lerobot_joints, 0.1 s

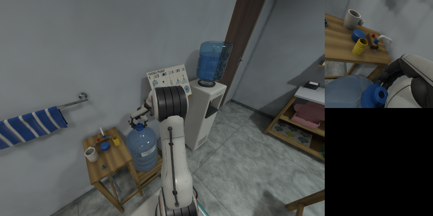R joints 26 23 100 26 67 -122, 609 -120 64, 0 0 -100, 61 79 0, 58, tips 22 28 176, 34 108 178, 9 107 178, -14 61 80, -31 59 72. Torso joints 396. Base. Camera 11 103 698, 64 -48 -60, -60 -80 0
{"j1.pos": 26.3, "j2.pos": 22.8, "j3.pos": 100.5, "j4.pos": 26.3, "j5.pos": 67.1, "j6.pos": -122.0, "grip.pos": 43, "thumb_x.pos": 22.1, "thumb_y.pos": 27.7, "thumb_z.pos": 176.5, "index_x.pos": 33.8, "index_y.pos": 108.0, "index_z.pos": 178.3, "middle_x.pos": 8.7, "middle_y.pos": 106.8, "middle_z.pos": 177.7, "ring_x.pos": -14.0, "ring_y.pos": 60.9, "ring_z.pos": 79.6, "little_x.pos": -31.1, "little_y.pos": 59.2, "little_z.pos": 72.4, "t1.pos": 396.5, "forward.pos": 0.0, "left.pos": 0.0, "turn_left.pos": 0.0}

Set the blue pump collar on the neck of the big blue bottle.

{"j1.pos": 26.3, "j2.pos": 23.0, "j3.pos": 100.7, "j4.pos": 26.5, "j5.pos": 66.8, "j6.pos": -122.3, "grip.pos": 32, "thumb_x.pos": 24.2, "thumb_y.pos": 54.8, "thumb_z.pos": 170.5, "index_x.pos": 31.9, "index_y.pos": 92.8, "index_z.pos": 176.0, "middle_x.pos": 8.7, "middle_y.pos": 94.7, "middle_z.pos": 174.6, "ring_x.pos": -14.2, "ring_y.pos": 61.3, "ring_z.pos": 79.3, "little_x.pos": -30.4, "little_y.pos": 58.6, "little_z.pos": 72.4, "t1.pos": 396.5, "forward.pos": 0.0, "left.pos": -0.1, "turn_left.pos": 0.0}
